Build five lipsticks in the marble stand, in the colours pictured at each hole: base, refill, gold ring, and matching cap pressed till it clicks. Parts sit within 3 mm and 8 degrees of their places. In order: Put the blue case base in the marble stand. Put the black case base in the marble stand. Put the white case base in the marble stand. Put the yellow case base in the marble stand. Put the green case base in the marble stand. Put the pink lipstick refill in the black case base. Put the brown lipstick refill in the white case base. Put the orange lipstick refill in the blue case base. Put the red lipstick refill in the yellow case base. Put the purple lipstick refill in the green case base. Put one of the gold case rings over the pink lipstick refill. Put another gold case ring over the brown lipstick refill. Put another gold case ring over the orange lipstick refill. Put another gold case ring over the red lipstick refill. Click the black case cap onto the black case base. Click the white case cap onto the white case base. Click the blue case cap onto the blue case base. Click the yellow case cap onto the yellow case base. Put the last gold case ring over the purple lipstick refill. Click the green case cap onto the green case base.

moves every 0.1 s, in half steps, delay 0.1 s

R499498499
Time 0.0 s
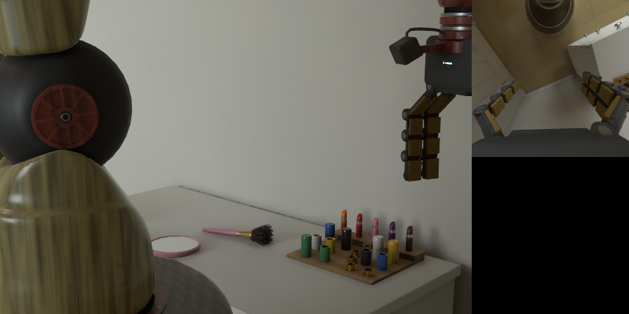C512 R558550436500600500465500594132e479417410

B500503502
B500509506
B499518513
R496496502 B498528519
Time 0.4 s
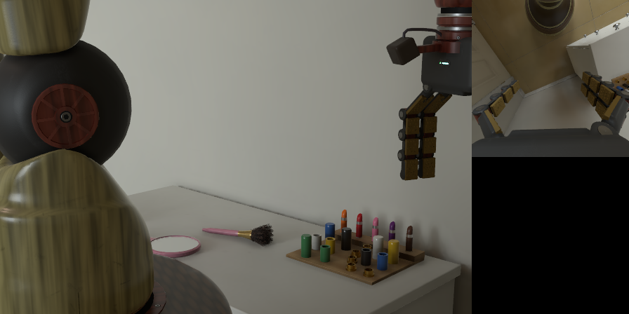C512 R557550439499600500464500593132e479417411

B497536525
B497543530
B496550535
B496555538
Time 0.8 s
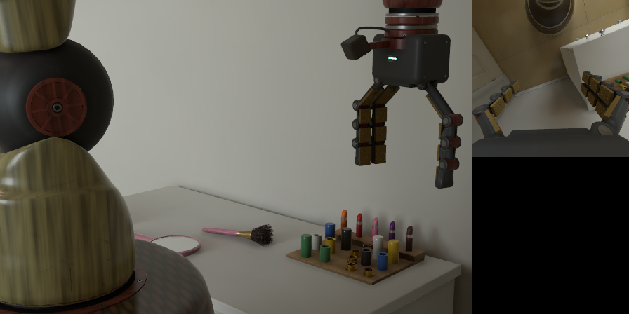C512 R548550458499600500458500591132e472417426

B495559541
B495561542
B495561543
B495560542
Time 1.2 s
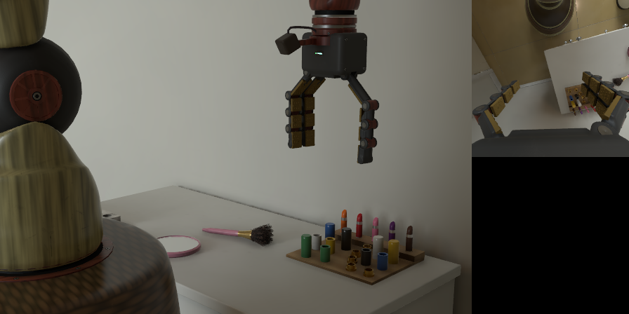C512 R527550497500600499447500585132e457417451

B495558540
B496554537
B497548534
B497542530
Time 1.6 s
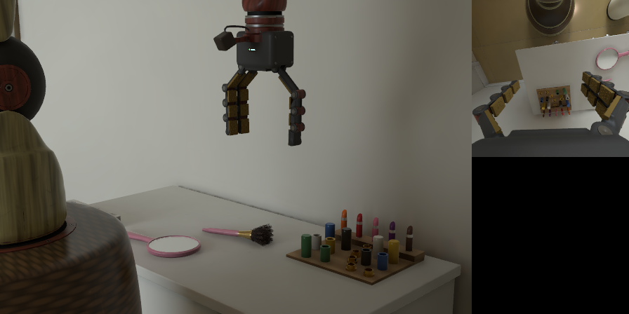C512 R504550527500600499437501578132e440417474

B497534524
B498526518
B499517512
hold
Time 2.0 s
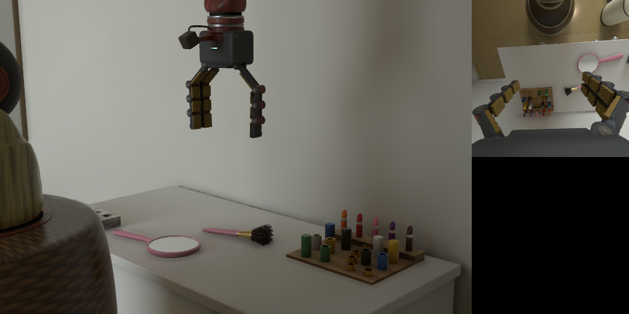C512 R491550542500600499432501574132e429417487

hold
hold
hold
hold
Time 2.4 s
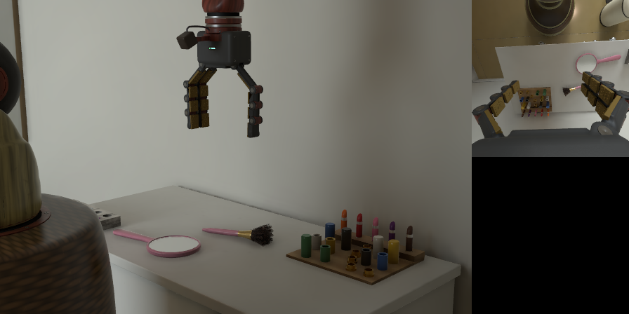C512 R490550543500600499432500573132e427417489

R507500504500492500463
R526504505500482500500
R551510513500468500500
R570512519500454500500
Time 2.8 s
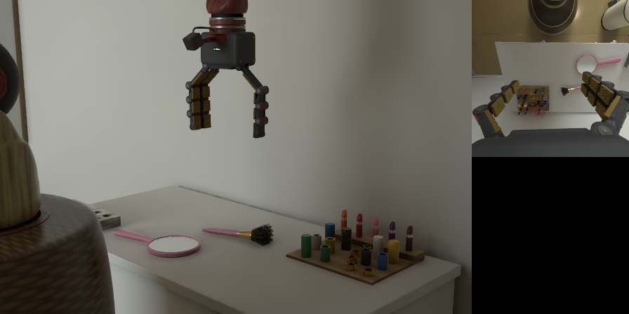C512 R492550544500600499427500569132e429417491

R581516525501444499500
R586518526501442499500
R586516526501440499500
R588516526503440497500
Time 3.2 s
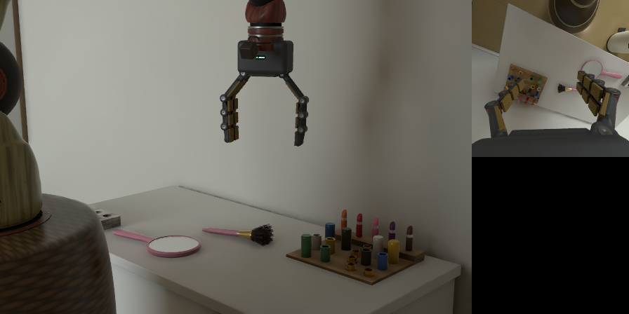C512 R510555551499600499405499531112e442423499

R587518527503440497500
R586518526500440497500
R586516526500438497500
R587516527503438497500
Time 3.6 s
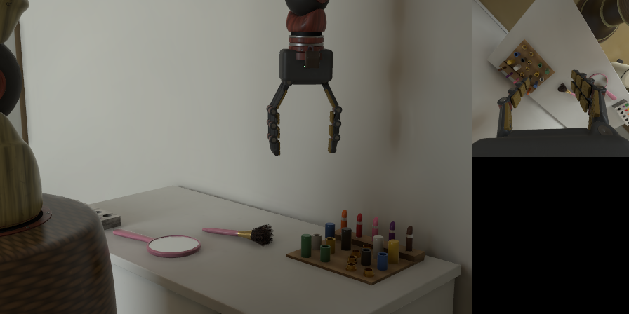C512 R527559556499600499400499492095e456431506

R587518527503440497500
R583516526500442497500
R570514522500450497500
R554508518503460497500
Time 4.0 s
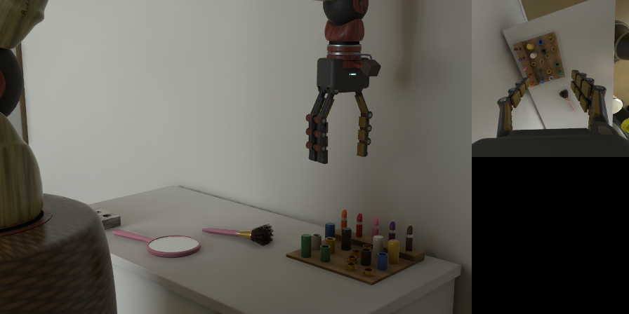C512 R545563562499600499414499450095e469442512

R534504510503474497500
R518500504501486499500
R506498500501494499500
R500498500
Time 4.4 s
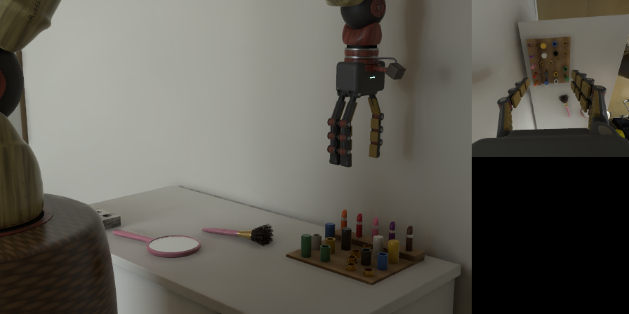C512 R554565565499600500427499432095e475447515

hold
hold
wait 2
R497494497
hold
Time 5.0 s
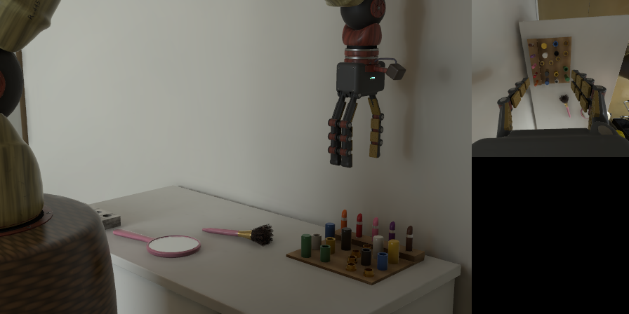C512 R554565566500600500427500432095e475447515

R497494497
hold
hold
hold
R504496487500500500460
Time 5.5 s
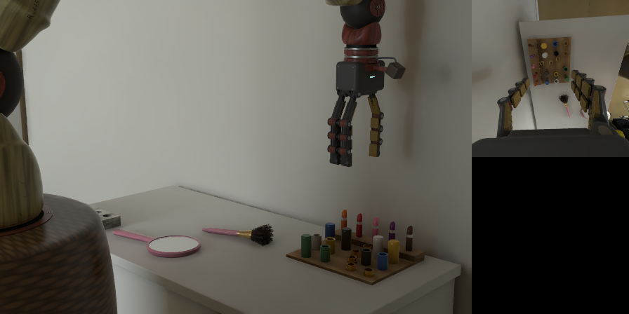C512 R554565565500600500427500432095e475447515

R512498470500500500460
R523510447500498500460
R529528431500496500500
R531558433500496500460
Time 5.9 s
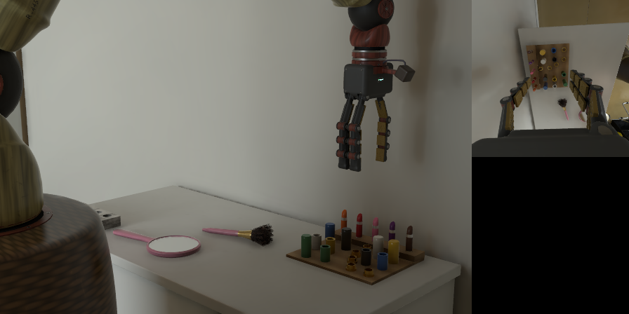C512 R558566558500600500428500431086e476447512

R525582444499494499460
R516600463499494499460
R508602477499494499463
R503588489
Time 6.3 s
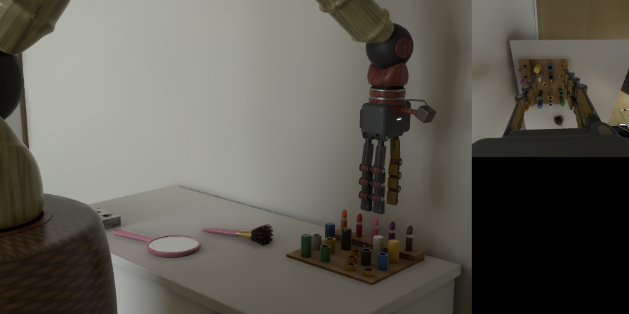C512 R563585547499600500430499428051e484455509

R500568494
R499542499
R497522500501498499500
R497506500
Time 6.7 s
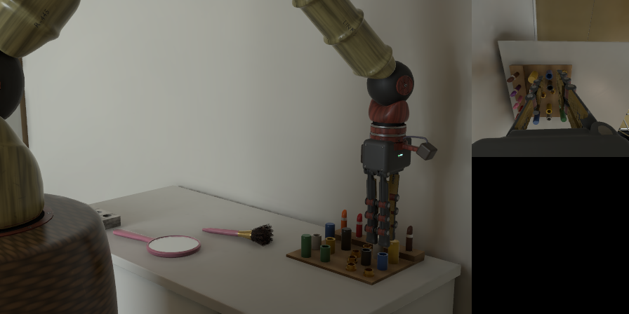C512 R564599546500600499431499427028e489463511

R496500499
hold
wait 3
R497504503500498500500
R499514504500494500500
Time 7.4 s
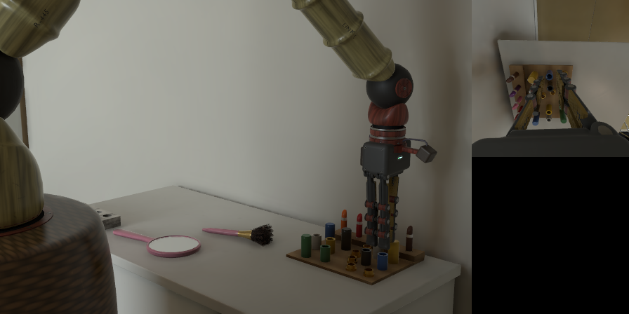C512 R563599546500600500432500427028e489464511

R499530504
R499536501
R497528500
R499514499
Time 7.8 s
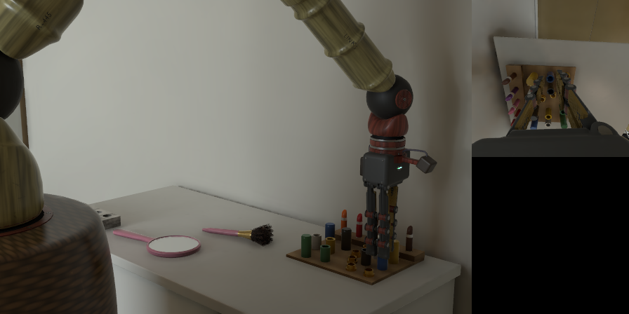C512 R564605547499600500434500425028e491468512

R499504499
hold
hold
R497496500
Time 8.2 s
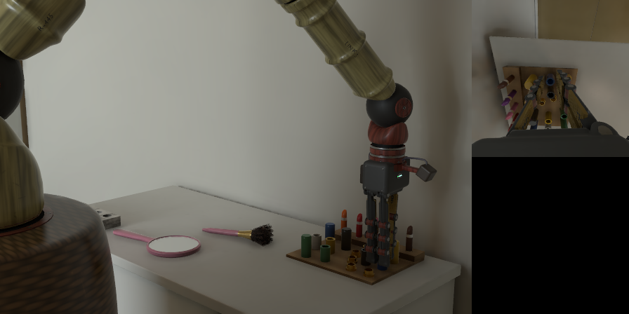C512 R564608547500600500434500425028e492470512

hold
hold
hold
R496496502
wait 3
R499496499500498500481
hold
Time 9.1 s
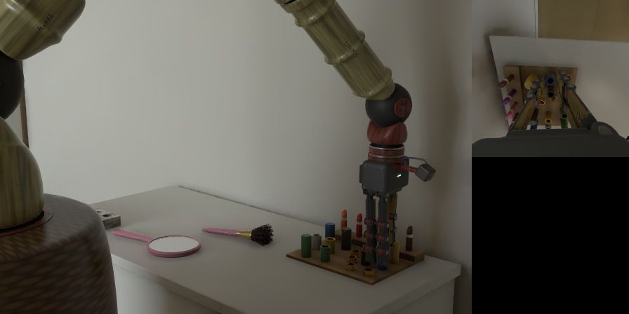C512 R564608547500600500434500425028e492470512

hold
hold
hold
hold
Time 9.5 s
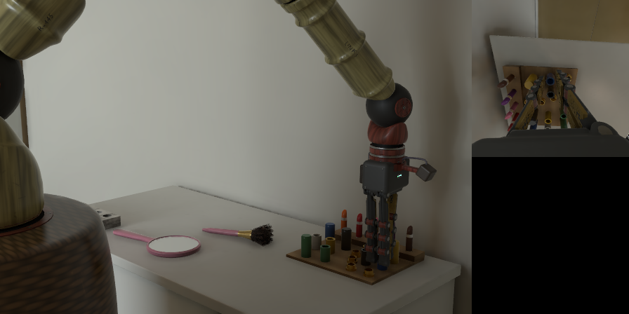C512 R564608547500600500435500424023e492470512

hold
hold
R497488500
R497476500
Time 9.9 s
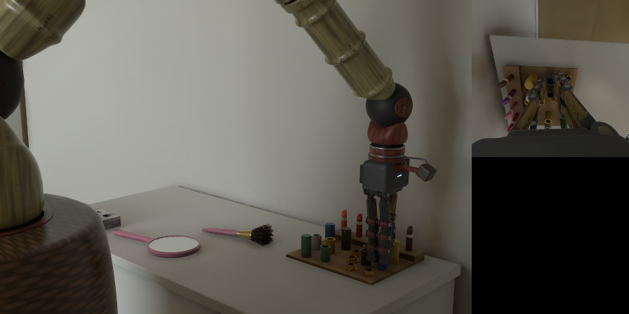C512 R564608547500600500435500424018e492470512

R496450502
R493422502
R489394506
R482376510
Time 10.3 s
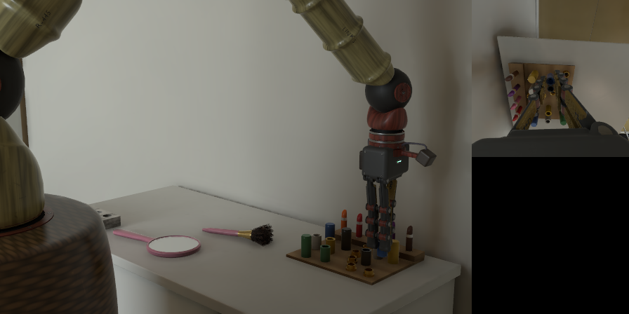C512 R563601548500600500435500424018e489463511

R472370518
R457376528499502501500
R442398538
R426426549
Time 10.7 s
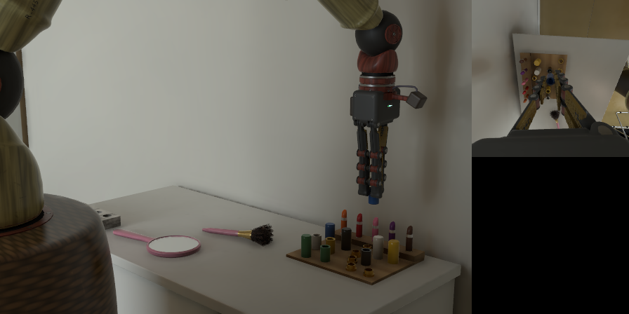C512 R558573551501600500434500425018e478448509

R410458558
R397480568500502500500
R390492572
R386496574501502501500
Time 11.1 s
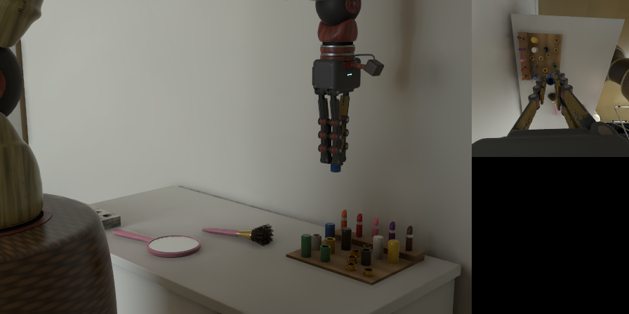C512 R540563563501600499433500425018e465439512

R384498572
R386498574501502501500
R386498574500504503500
R386498574
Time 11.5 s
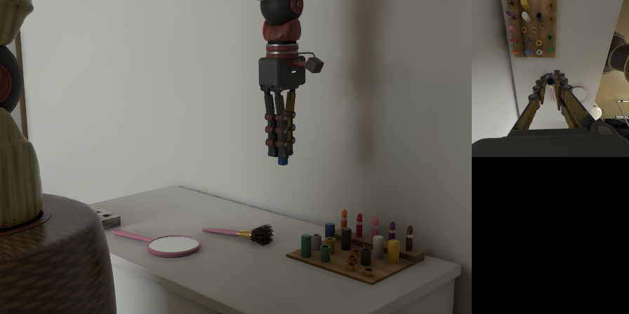C512 R519563577501600499433501426018e453435517

R387496572501502501500
R387496572501502501500
R387496572501504501500
R387498572
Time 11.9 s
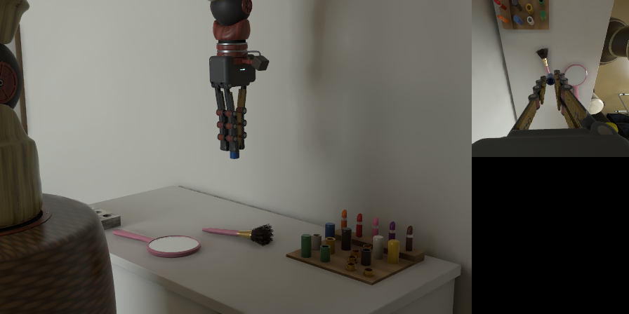C512 R492563595501600499431500428018e442433524

R386498574501502501500
R386498574501502501500
R386496574501502501500
R387496572501502501500
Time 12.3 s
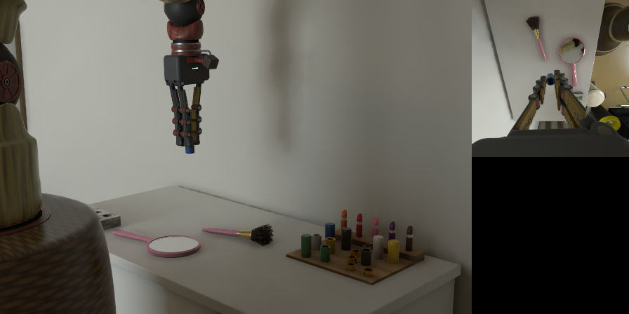C512 R467563610502600499429500429018e432435531

R387498572501502501500
R387498575501504501500
R386498574
R386496574
